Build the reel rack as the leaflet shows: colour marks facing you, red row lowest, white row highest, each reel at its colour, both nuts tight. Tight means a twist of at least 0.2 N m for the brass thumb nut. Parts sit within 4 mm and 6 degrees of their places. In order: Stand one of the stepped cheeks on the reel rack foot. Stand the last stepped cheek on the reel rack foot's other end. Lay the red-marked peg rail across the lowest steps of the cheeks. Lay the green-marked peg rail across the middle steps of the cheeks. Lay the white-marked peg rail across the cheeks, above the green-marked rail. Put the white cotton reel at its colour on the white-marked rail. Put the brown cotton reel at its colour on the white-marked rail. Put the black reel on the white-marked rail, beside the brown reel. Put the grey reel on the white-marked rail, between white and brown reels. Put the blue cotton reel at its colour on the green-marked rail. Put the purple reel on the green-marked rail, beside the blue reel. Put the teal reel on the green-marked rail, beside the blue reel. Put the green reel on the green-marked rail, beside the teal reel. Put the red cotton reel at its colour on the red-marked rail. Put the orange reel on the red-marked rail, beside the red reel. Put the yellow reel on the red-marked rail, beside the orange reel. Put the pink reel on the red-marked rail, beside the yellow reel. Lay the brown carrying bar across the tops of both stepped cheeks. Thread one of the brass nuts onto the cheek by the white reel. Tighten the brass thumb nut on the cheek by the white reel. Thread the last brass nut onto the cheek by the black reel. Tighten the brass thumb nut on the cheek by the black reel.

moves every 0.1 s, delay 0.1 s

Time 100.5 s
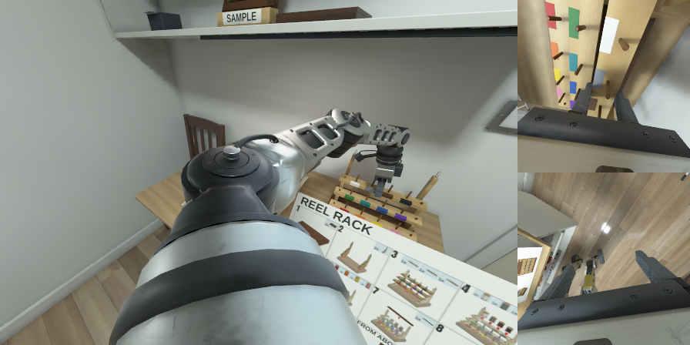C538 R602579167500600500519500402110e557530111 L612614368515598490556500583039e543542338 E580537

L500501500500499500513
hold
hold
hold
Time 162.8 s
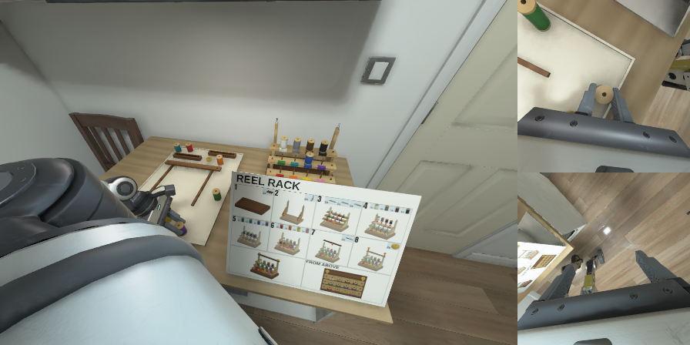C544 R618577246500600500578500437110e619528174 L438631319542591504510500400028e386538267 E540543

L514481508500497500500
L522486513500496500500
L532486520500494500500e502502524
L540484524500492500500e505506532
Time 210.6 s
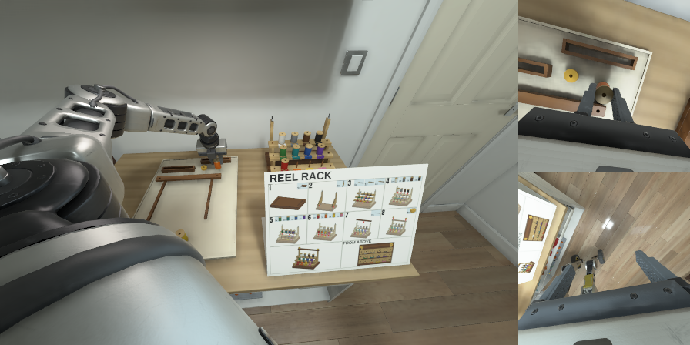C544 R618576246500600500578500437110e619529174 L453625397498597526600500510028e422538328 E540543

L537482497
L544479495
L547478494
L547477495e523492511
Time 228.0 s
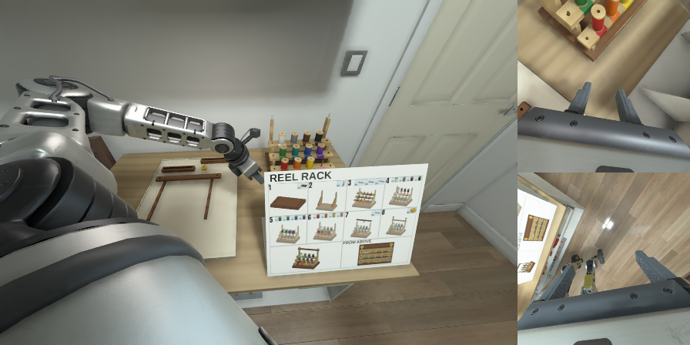C544 R618576246500600500578500437110e619528174 L497608355542587526553500415045e413533322 E540543

L456505473500519499500
L456504473500519499500
L456504472501519499500e471506449
L456504472501519498500e477507449
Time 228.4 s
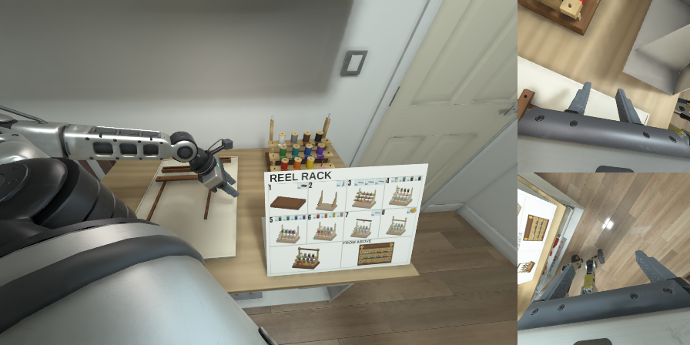C544 R618576246500600500578500437110e619528174 L478610342549586514527500404045e396537301 E540543

L456505472500519498500e482506451
L455505472500520499500e488503457
L455504472500520499500e491502459
L454504473500519499500e494501463
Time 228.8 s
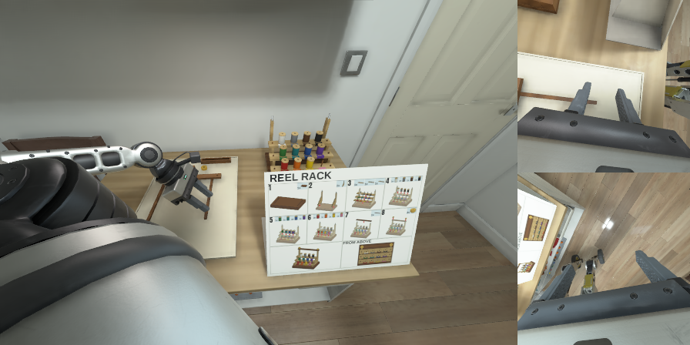C544 R618576246500600500578500437110e619528174 L459612329553585499499500400045e388540279 E540543

L454505472500519499500e497500469
L454505472499520499500e498498474
L454505472499520499500e499497478
L453505472499520499500
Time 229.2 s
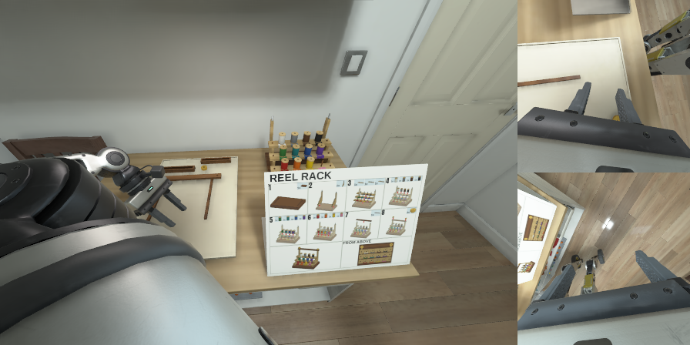C544 R618576246500600500578500437110e619528174 L439614317553583484471500404045e386540265 E540543

L454504472499519499500
L455504473499519499500e500489494
L459506476500517500500e499484500
L467508481500513500500
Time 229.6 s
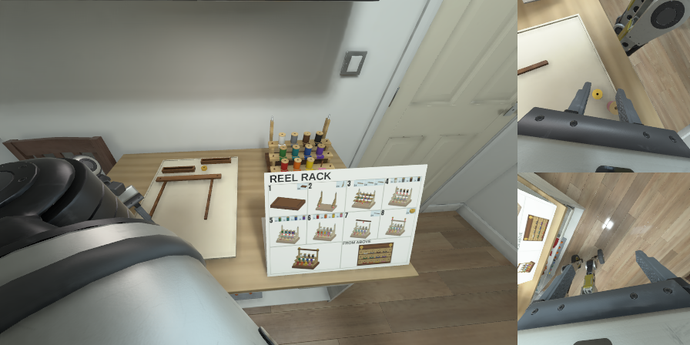C544 R618577246500600500578500437110e619528174 L420616304548582469446500416045e387538258 E540543

L479508488499509500500
L490509495
L497509499
hold
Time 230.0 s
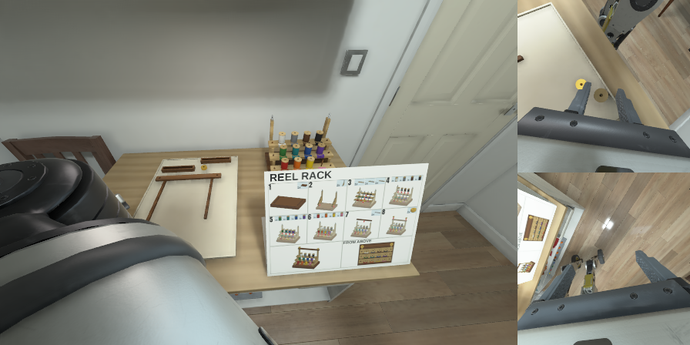C544 R618576246500600500578500437110e619528174 L412619300545582463437500422045e386534260 E540543

hold
hold
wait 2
L500509500501501500500
L500518500
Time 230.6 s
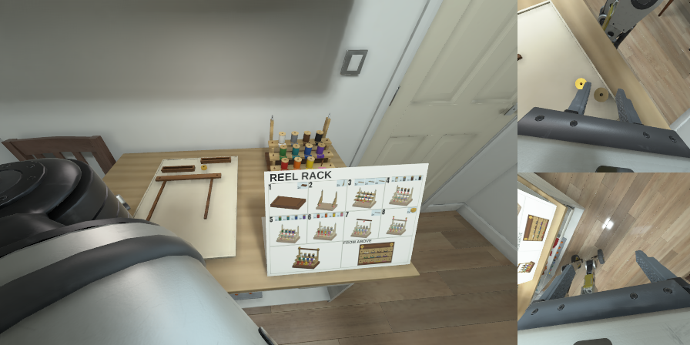C544 R618576246500600500578500437110e619528174 L412619300545582463437500422045e386534260 E540543

L500521501
L499520501
L499514500500500501500
L500508500
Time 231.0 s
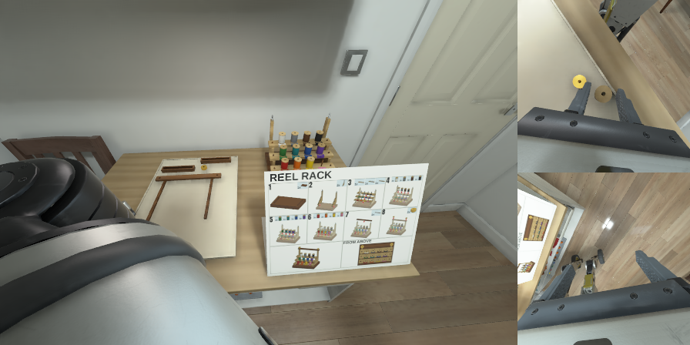C544 R618576246500600500578500437110e619528174 L412628300544582464436500423045e386538263 E540543

L500504500
hold
L500500500
L500500500500500500460
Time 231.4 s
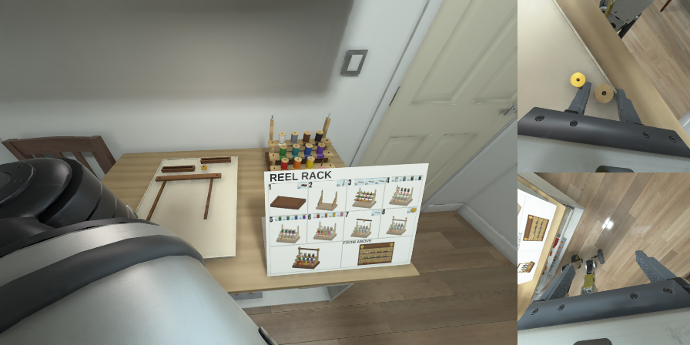C544 R618576246500600500578500437110e619528174 L412630300544582464436500423045e386539264 E540543

L500500500500500500460
L500500500500500500469
hold
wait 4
L500486500
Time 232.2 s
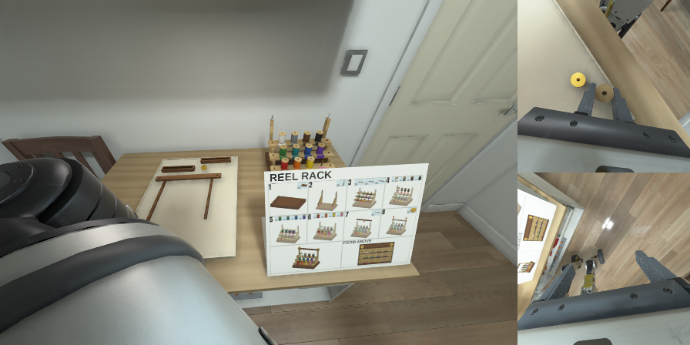C544 R618576246500600500578500437110e619528174 L412630300544582464436500423028e386539264 E540543

L502472501
L510464505500497500500
L521463511500492499500
L533472518499488499500e500495496
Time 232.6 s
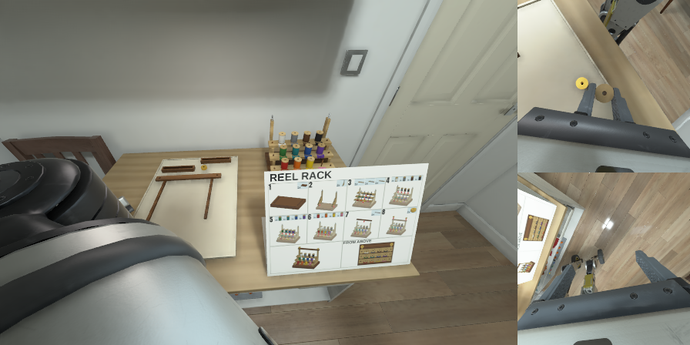C544 R618576246500600500578500437110e619528174 L415618302545583466439500421028e386533260 E540543

L542483523499485500500
L547490526500483500500
L549492526500482499500
L549492527500482499500
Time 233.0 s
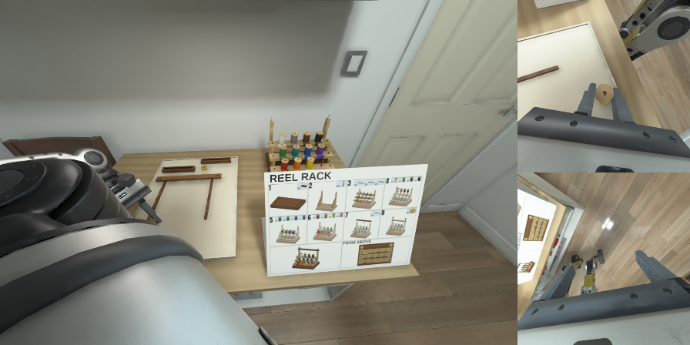C544 R618576246500600500578500437110e619528174 L433611312552582476459499409028e386534264 E540543

L548493528501482500500e501505520
L548494528501481500500
L548493527500481499500
L547493527500482500500
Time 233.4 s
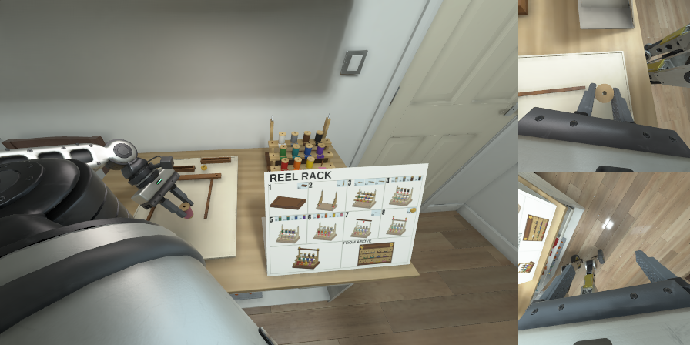C544 R618576246500600500578500437110e619528174 L451608323556582490482500402028e387535271 E540543

L546494527500482500500
L547494527500482500500e513501540
L547493528501482500500
L547492528501482500500
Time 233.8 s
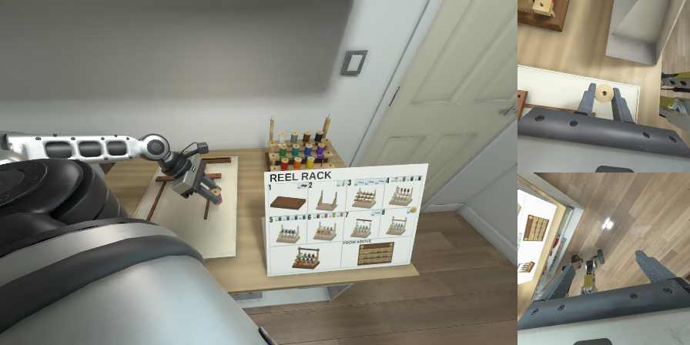C544 R618576246500600500578500437110e619528174 L472606335557582504509499400028e390534288 E540543

L547493526500482500500
L546493527500481500500
L545494528500481500500
L546493527500481499500
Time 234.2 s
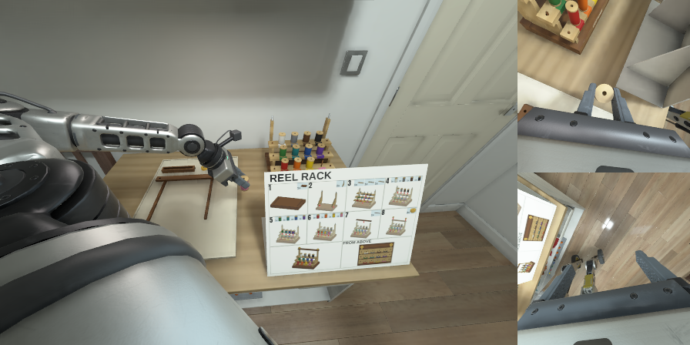C544 R618576246500600500578500437110e619528174 L495602348552582522538500408028e404535314 E540543

L546493527500481500500
L545493527500481500500e548499537
L545493527500482500500e550497532
L544493527500482500500e552497527
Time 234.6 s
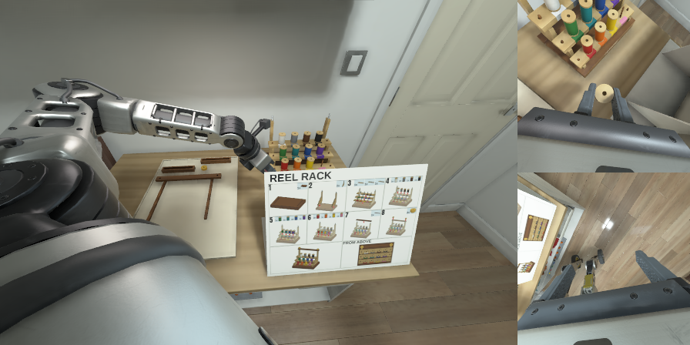C544 R618576246500600500578500437110e619528174 L512600359546582533559500419028e419535327 E540543

L544493526500481500500e554498522
L545493526501481500500e556500517
L545493526500482500500e559498513
L544494526500482500500
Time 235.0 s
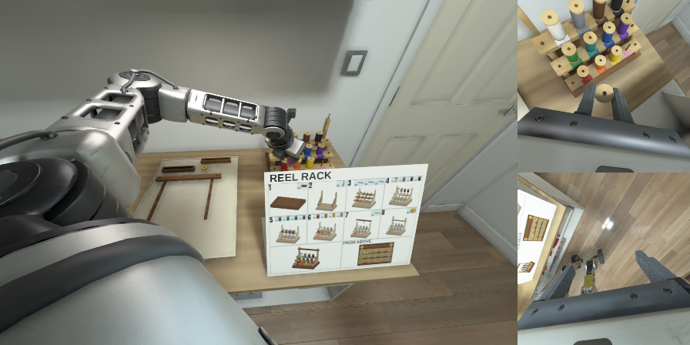C544 R618576246500600500578500437110e619528174 L532596371535582545579500439028e443534337 E540543

L544493526500482500500
L544494525500482500500
L543496525500483500500
L538504521500485500500
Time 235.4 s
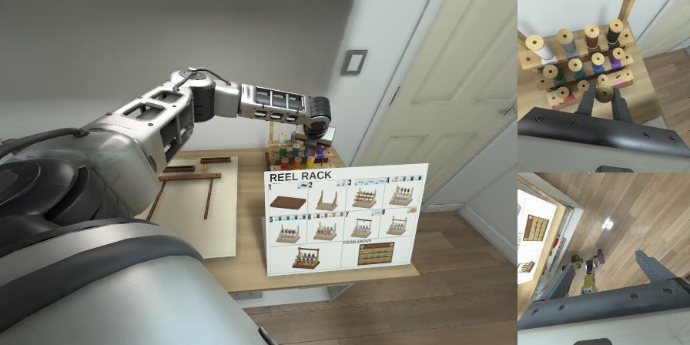C544 R618576246500600500578500437110e619528174 L552593383521582552593500462028e471534339 E540543

L531512518501487500500
L522520514501490500500
L513526508500495499500
L505526504500498499500
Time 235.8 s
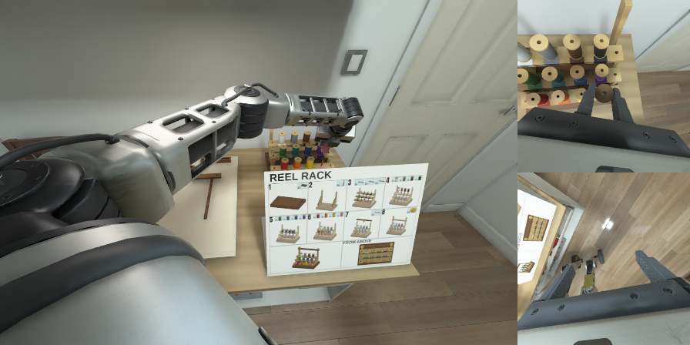C544 R618576246500600500578500437110e618528174 L566598391510582556598500481028e495540330 E540543

L500519502
L499510501
L499504500
hold
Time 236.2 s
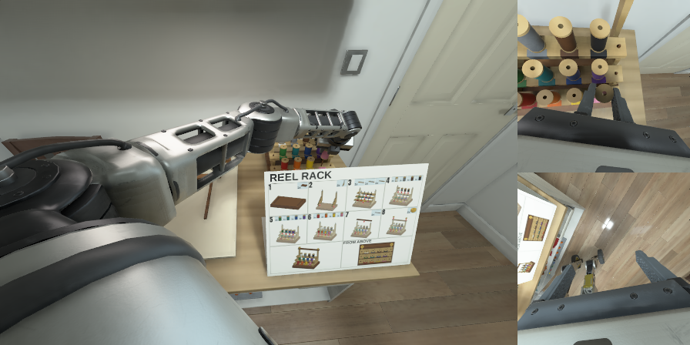C544 R618576246500600500578500437110e619528174 L567606392510582556599499483028e500545327 E540543

hold
hold
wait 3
L500502501500500501500
L500504502
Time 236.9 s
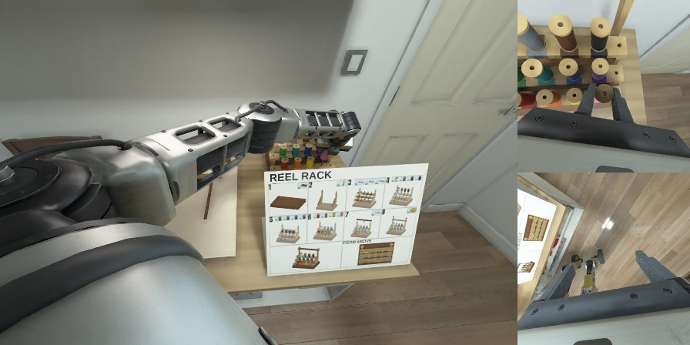C544 R618576246500600500578500437110e619528174 L567606392510582556599499483028e500545327 E540543

L500506501
L500507500
L501508500
L500510500
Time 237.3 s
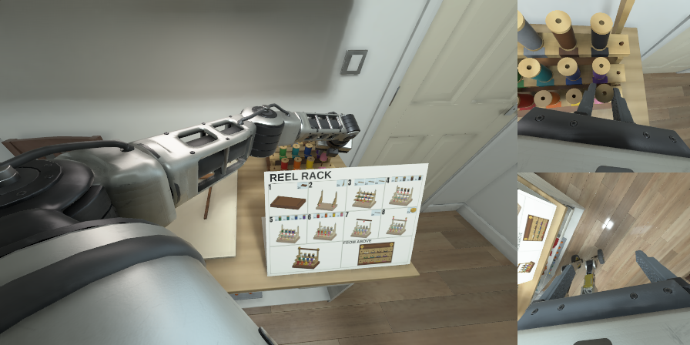C544 R618576246500600500578500437110e619528174 L567608392509582556599500483028e501547326 E540543

L500515500
L500518500
L500516500
L500511500
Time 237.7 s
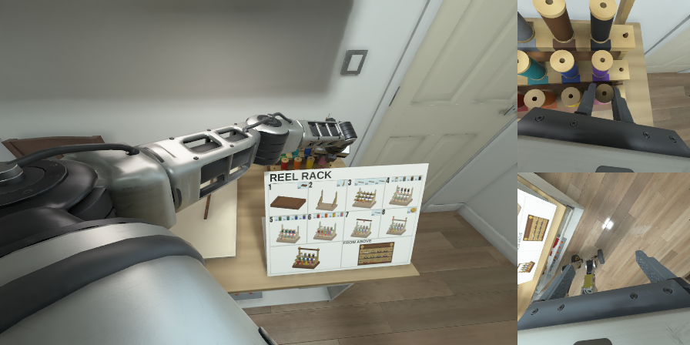C544 R618576246500600500578500437110e619528174 L567614392509582556599500483028e504550323 E540543

L500505500
hold
hold
L500502500499500500512
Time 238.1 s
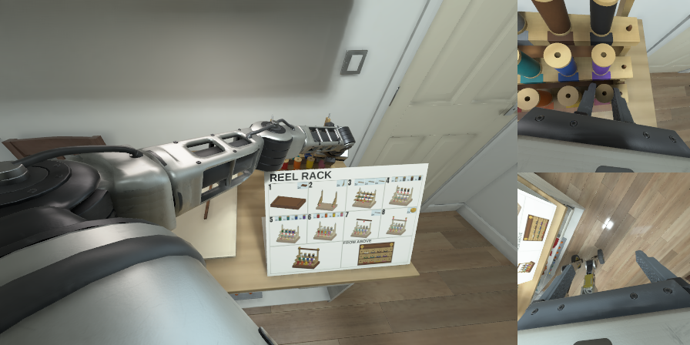C544 R618576246500600500578500437110e619528174 L567617392509582556599500483028e505552322 E540543

hold
hold
hold
L500492500
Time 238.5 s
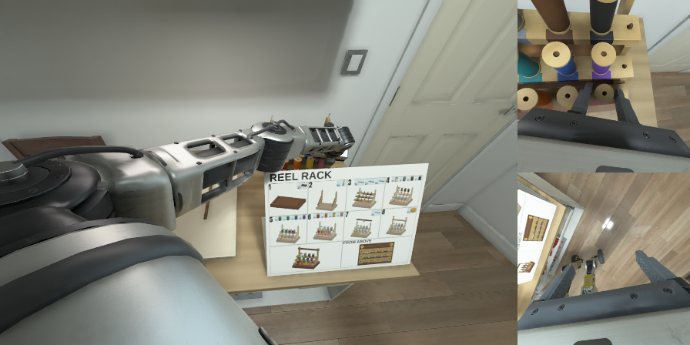C544 R618576246500600500578500437110e619528174 L567618392509583555599500483040e505552321 E540543

L500480500e492484511
L498467500
L495457500499501500500
L485461499498504501500
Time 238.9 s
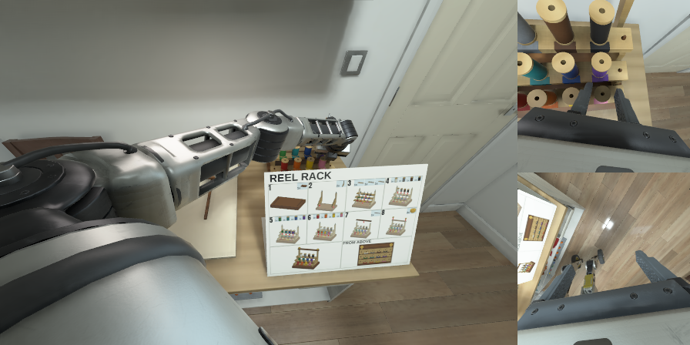C544 R618576246500600500578500437110e619528174 L567610392509583556599500483040e502547326 E540543

L469474498496508501500
L456488498494511501500
L451497497494513502500
L450502496494514503500e441494512
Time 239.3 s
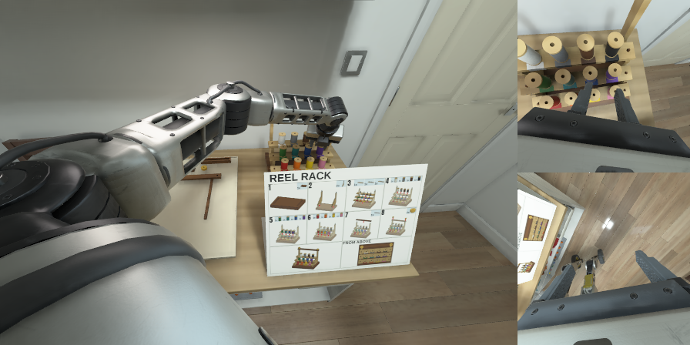C544 R618576246500600500578500437110e619528174 L555598391514585550596500473040e481538336 E540543

L449503496494514503500e445494507
L448503496494514503500e446496502
L447503497494514503500e449497498
L447504497494514503500
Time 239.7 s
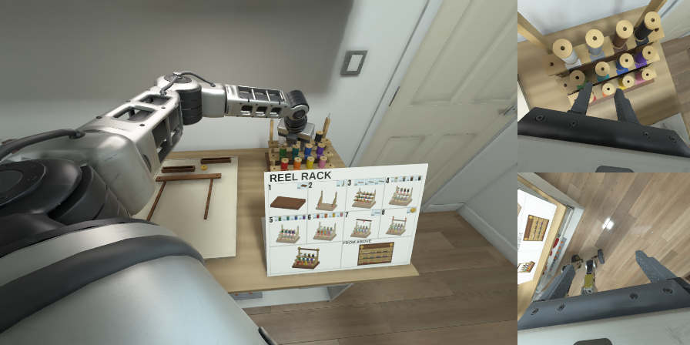C544 R618576246500600500578500437110e619528174 L530599389521590538587501451040e451536339 E540543

L448504496494514504500
L448504496494514505500
L448503497495514505500
L447502497495514504500
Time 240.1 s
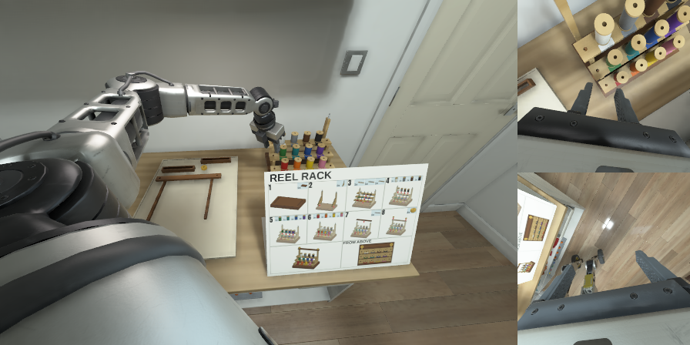C544 R618576246500600500578500437110e619528174 L510600387522594527576501436040e437535335 E540543

L447502496495514505500
L447503496496514505500
L447503497496514505500
L447502497496514506500
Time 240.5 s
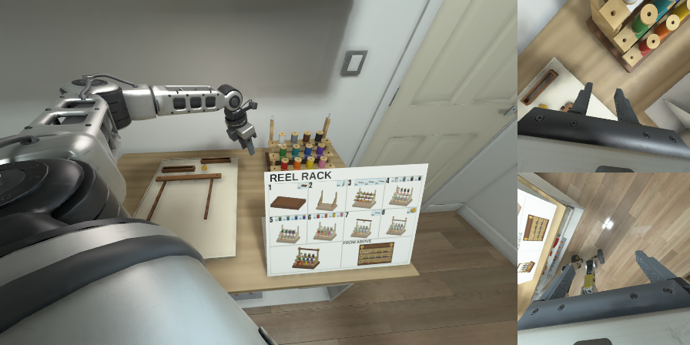C544 R618576246500600500578500437110e619528174 L484601385520597515559500419040e420535327 E540543

L447502497497514506500
L447503497497514506500
L446503497497513506500
L446502497498513506500
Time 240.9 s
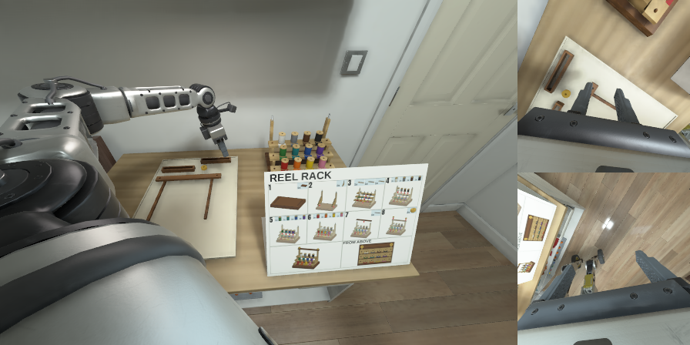C544 R618576246500600500578500437110e619528174 L460602383514599506541500409040e411535320 E540543

L446502498498514506500
L448502498498514506500
L450502498499513506500
L456503498499511506500
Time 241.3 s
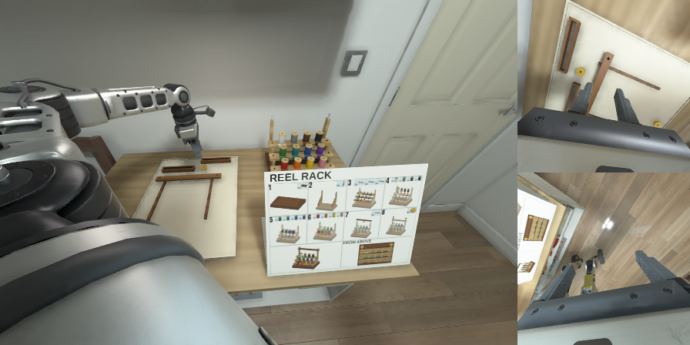C544 R618576246500600500578500437110e619528174 L437603381506600501521500402040e405534315 E540543

L465506498499509505500
L477508499500506503500
L490510500
L498508500
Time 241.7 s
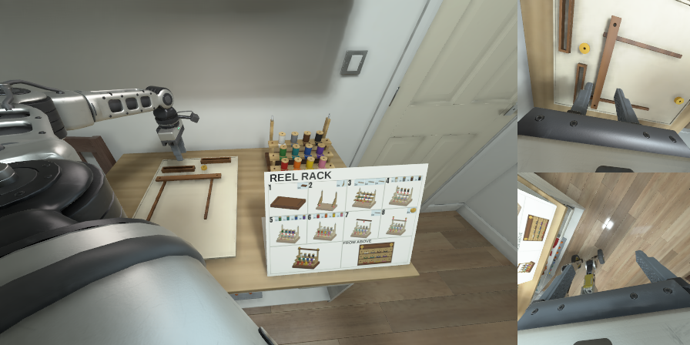C544 R618576246500600500578500437110e619528174 L424605380501600500510500400040e404534313 E540543

hold
hold
L500500500
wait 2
L500514500500501501500
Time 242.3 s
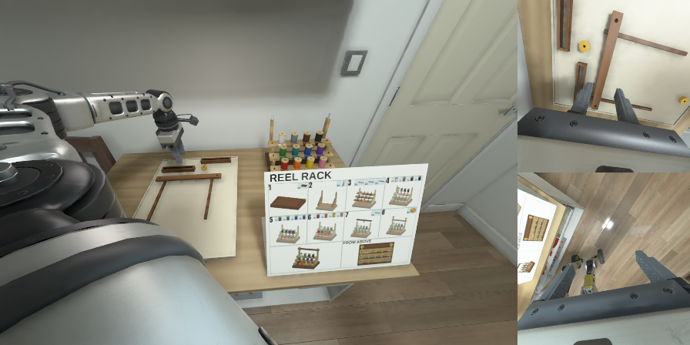C544 R618576246500600500578500437110e619528174 L424607380500600500510500400040e404534313 E540543

L500530500
L500542501
L500547501
L500543500
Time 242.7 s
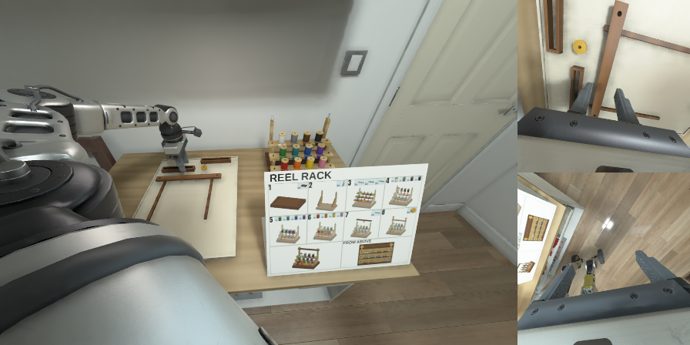C544 R618576246500600500578500437110e619528174 L424624381499600500509500400040e409537318 E540543

L500535500e513507511
L499524500e511504509
L500513501
L500506500
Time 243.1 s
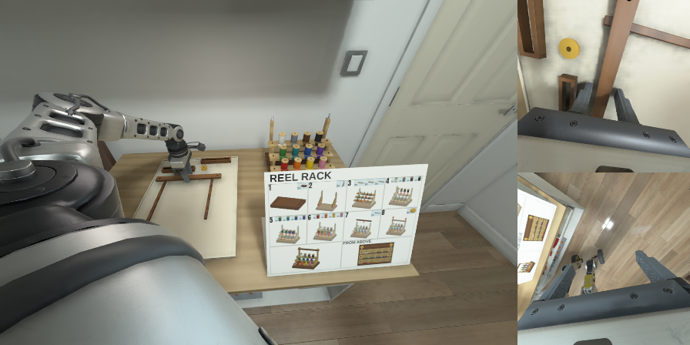C544 R618576246500600500578500437110e619528174 L424635381500600500509500400040e413539321 E540543

hold
hold
L500500500500500500460
hold
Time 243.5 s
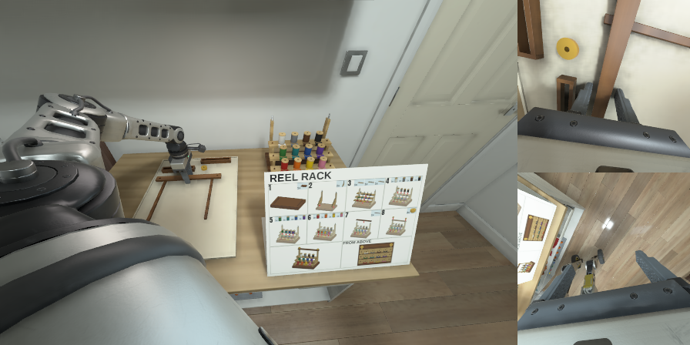C544 R618576246500600500578500437110e619528174 L424636381499600500509500400040e414540322 E540543

hold
hold
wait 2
L499488500
L496475500500498500500
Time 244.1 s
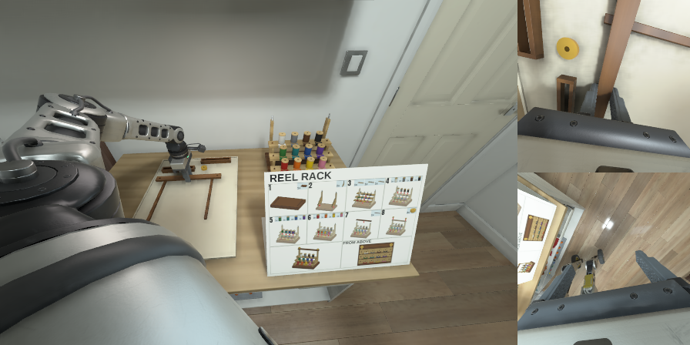C544 R618576246500600500578500437110e619528174 L424635380499600500509500400023e414540322 E540543

L487469499500494500500
L478468498500490500500
L470465499500487500500
L465461499500485500500
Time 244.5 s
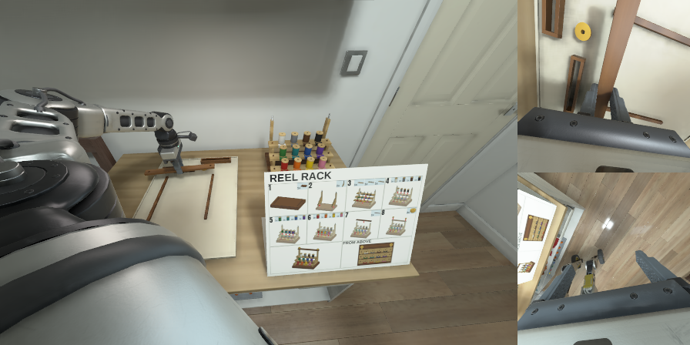C544 R618576246500600500578500437110e619528174 L415620380499600500523500403023e405535315 E540543

L464459498500485500500
L464459498500484500500
L464459499499484500500
L463459499499485500500
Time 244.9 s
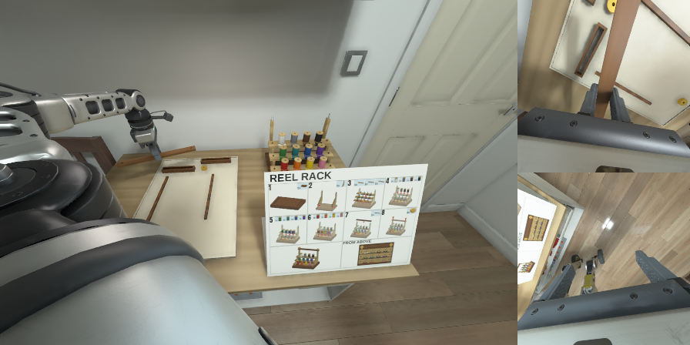C544 R618576246500600500578500437110e619528174 L401604379500600500542500409023e401533309 E540543

L464459499500484500500
L464459498500484500500
L464460499500485500500
L466462499500486501500
